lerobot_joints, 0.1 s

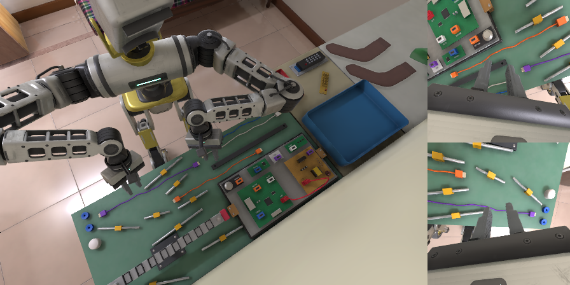R joints 130 39 -127 139 -102 68 64, 368 -163 937, 42 -9 -90, 48 -82 31, 27. L joints 89 36 -84 135 -110 104 65, 359 117 938, 40 10 -91, -45 -85 -29, 28. Torso joints 355. Base. Camera 556 27 1631, -33 16 -93, 36 93 3
{"right_j1.pos": 130.5, "right_j2.pos": 39.3, "right_j3.pos": -127.2, "right_j4.pos": 138.6, "right_j5.pos": -101.8, "right_j6.pos": 68.5, "right_j7.pos": 63.7, "right_grip.pos": 24, "left_j1.pos": 88.5, "left_j2.pos": 36.2, "left_j3.pos": -83.6, "left_j4.pos": 135.3, "left_j5.pos": -109.6, "left_j6.pos": 103.7, "left_j7.pos": 64.8, "left_grip.pos": 25, "t1.pos": 354.6, "forward.pos": 0.0, "left.pos": 0.0, "turn_left.pos": 0.0}

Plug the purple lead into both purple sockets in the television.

{"right_j1.pos": 127.3, "right_j2.pos": 44.5, "right_j3.pos": -126.8, "right_j4.pos": 135.2, "right_j5.pos": -98.3, "right_j6.pos": 73.7, "right_j7.pos": 43.3, "right_grip.pos": 24, "left_j1.pos": 94.9, "left_j2.pos": 30.6, "left_j3.pos": -90.7, "left_j4.pos": 129.3, "left_j5.pos": -101.3, "left_j6.pos": 100.8, "left_j7.pos": 59.1, "left_grip.pos": 25, "t1.pos": 352.9, "forward.pos": 0.0, "left.pos": 0.0, "turn_left.pos": 0.0}
